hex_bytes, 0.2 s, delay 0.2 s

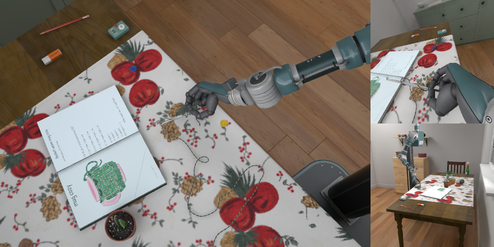R -20 867 390, -62 64 -46, -48 15 86, 0, tips 18 37 106, 20 52 109, 6 45 63, -10 43 56, -22 42 51. Camera 1669, -4 92 38, 100 4 0

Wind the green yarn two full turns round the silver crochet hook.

8278058DA8077EB808FFF800800800800800800800800800800800800800800800
